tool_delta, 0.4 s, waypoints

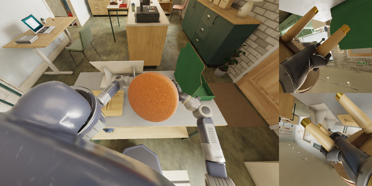R 175 396 379, -33 -63 70, -70 66 27, 0, tips 40 65 106, 21 50 116, 5 30 78, -8 26 77, -19 32 91. L 84 414 424, 71 -70 11, -65 -58 49, 0, tips 43 -70 96, 21 -43 111, 6 -31 78, -8 -25 76, -22 -35 104. Base. Head 32 54. Camera 704, -1 82 58, 100 1 0

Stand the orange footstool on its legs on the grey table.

R547530486488535537500t501513491i500498499m500501498r500499495l503499499 L540480490509541468500t498488490i499504498m500499495r500501497l505503498 B500500500 E500500
